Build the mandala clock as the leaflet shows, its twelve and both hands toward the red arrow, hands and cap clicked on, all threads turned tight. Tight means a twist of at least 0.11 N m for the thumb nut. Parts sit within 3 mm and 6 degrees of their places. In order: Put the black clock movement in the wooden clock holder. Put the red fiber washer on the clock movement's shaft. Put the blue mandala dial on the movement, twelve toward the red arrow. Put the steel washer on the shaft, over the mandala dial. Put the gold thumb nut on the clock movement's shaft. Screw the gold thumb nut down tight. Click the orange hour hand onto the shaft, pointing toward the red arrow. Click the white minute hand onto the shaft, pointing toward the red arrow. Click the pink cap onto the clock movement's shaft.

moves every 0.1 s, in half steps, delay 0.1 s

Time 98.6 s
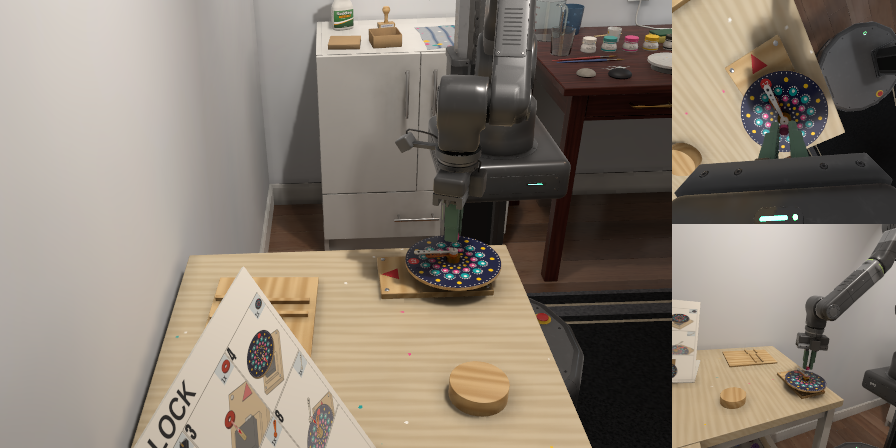C531 R544654489500600500538500593013e575520538

R503520503
R503518503
R503512501
hold
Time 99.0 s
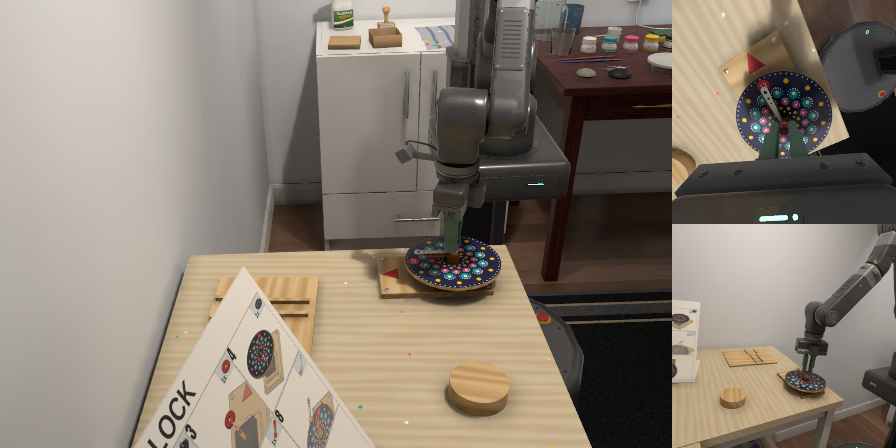C531 R544658490500600500538500593013e574522534

hold
R503508501
R503514501
R503520501
R503524501
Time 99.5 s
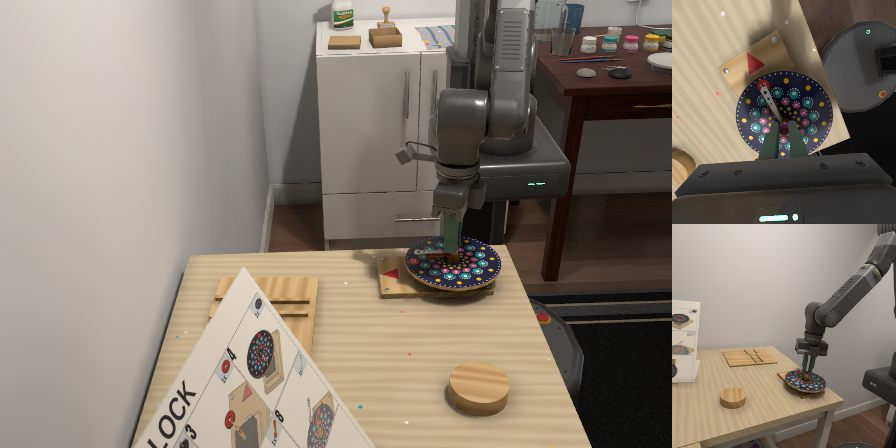C531 R544658489500600500538500593013e574522533

R501524502
R503522501
hold
hold
R503510501
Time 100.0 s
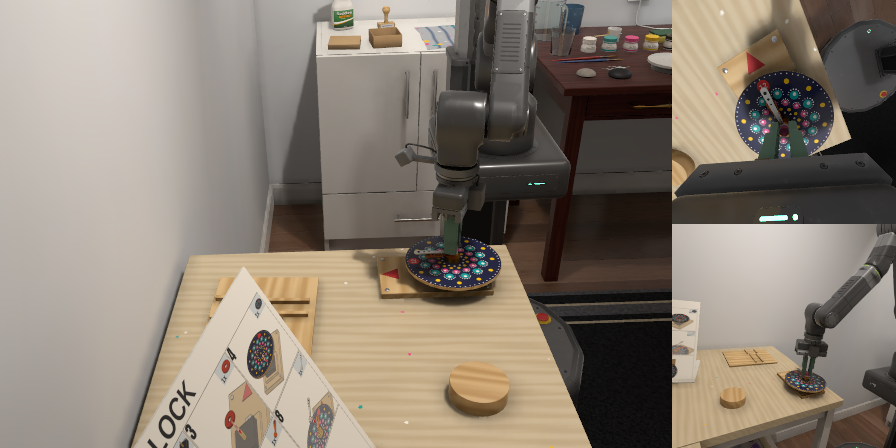C531 R544659489500600499538500593013e574523533

R503502501
hold
R503502501501500502513
hold
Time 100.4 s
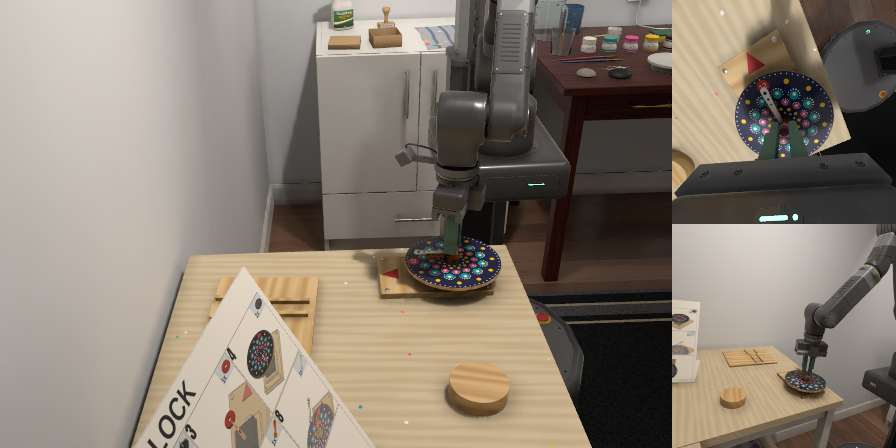C531 R544659489500600500538500593013e574523533

hold
hold
R503496503500500500540
R503478503500500500540
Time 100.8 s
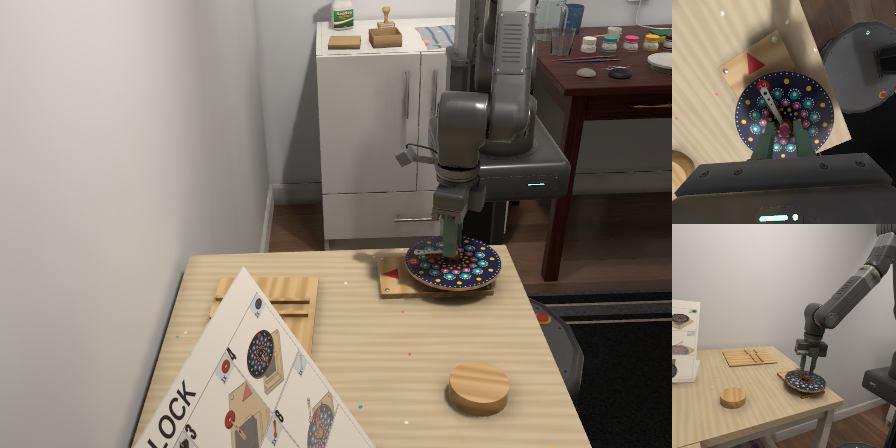C531 R544659489500600500538500593036e574523533

R503456501500500500523
R503438501
R503430501
R503440501
